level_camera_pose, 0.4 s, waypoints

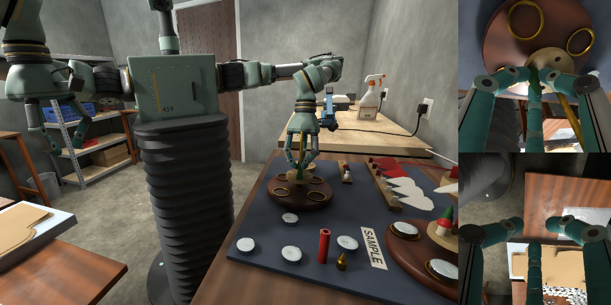R -343 109 390, 0 100 0, -72 0 -69, 31, tips 0 -23 146, 20 12 147, -20 12 146. L 196 257 562, -12 97 -22, 55 -13 -83, 12, tips 0 14 147, 13 -7 147, -12 -6 147. Base. Camera 352, -2 35 94, 100 6 0
R414527348500600500428500431031t500500500i500500500m500500500 L549564391488597478555487417012t500500500i500500500m500500500 B500500500

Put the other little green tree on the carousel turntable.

R414527348500600500428500431030 L549564391488597478555487417025t500508500i507497500m493495500
